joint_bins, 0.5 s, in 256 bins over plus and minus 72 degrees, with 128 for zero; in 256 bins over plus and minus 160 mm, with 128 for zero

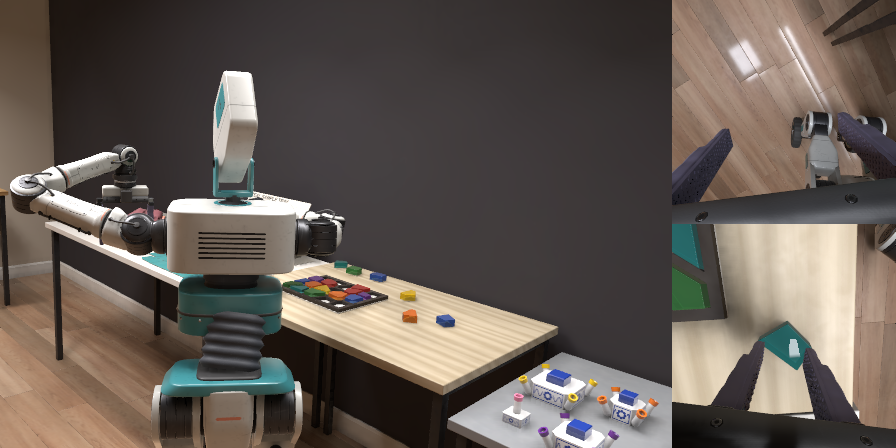R joints 83 19 -80 77 -98 97 35, 525 -82 47, 0 -1 -100, -39 92 0, 47. L joints 142 72 -111 121 -61 106 -115, 320 320 227, 0 0 -100, 24 -97 0, 128. Torso joints 280. Base. Camera -1549 9 656, 97 -18 -19, -17 -98 5

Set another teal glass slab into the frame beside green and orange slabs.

126 128 127 128 127 126 127 160 128 128 128 128 128 128 128 255 128 128 128 128
